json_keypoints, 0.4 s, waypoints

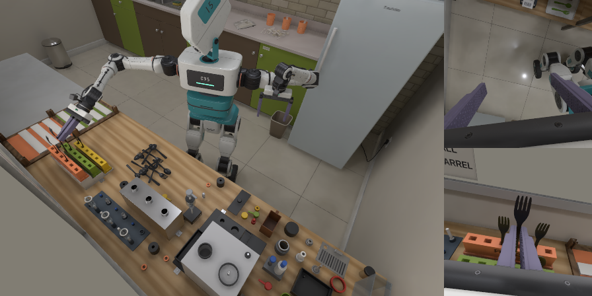R 610 -581 231, 84 -29 -45, -33 -94 0, 8. L 199 380 264, 0 0 -100, 0 -100 0, 128. Base. Camera 1148 314 1016, -65 -13 -75, -24 97 4
{"right": {"points": [508.4, -545.8, 284.8, 614.4, -568.0, 231.2, 605.1, -594.4, 231.1]}, "left": {"points": [199.0, 379.6, 383.9, 199.3, 305.5, 263.9, 199.0, 453.5, 263.8]}, "base": [0.0, 0.0, 0.000]}

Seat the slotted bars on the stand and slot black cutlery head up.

{"right": {"points": [530.2, -558.9, 274.2, 635.4, -591.0, 225.1, 627.9, -609.5, 225.2]}, "left": {"points": [199.9, 380.1, 383.6, 200.1, 306.0, 263.7, 199.8, 454.0, 263.6]}, "base": [-0.1, 0.1, 0.000]}
